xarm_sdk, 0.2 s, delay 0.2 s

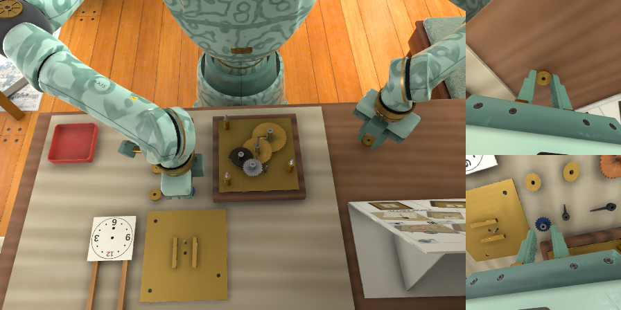R 574 -125 72, 0 0 -100, -100 -1 0, 26. L 461 280 38, 1 0 -100, 68 73 1, 26. Base. Camera 818 -17 706, -44 -2 -90, 2 100 -3
right.set_servo_cartesian([573.8, -124.5, 72.5, 179.9, -0.2, -89.4])
right.set_gripper_position(199)
left.set_servo_cartesian([461.4, 280.1, 38.4, 179.6, 0.3, 136.8])
left.set_gripper_position(199)
base.move(0.0, 0.0, 0.0)

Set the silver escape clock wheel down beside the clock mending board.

right.set_servo_cartesian([554.8, -61.9, 120.8, 179.9, -0.2, -89.3])
left.set_servo_cartesian([461.3, 280.1, 38.6, 179.6, 0.3, 136.8])
left.set_gripper_position(0)
base.move(0.0, 0.1, 0.0)
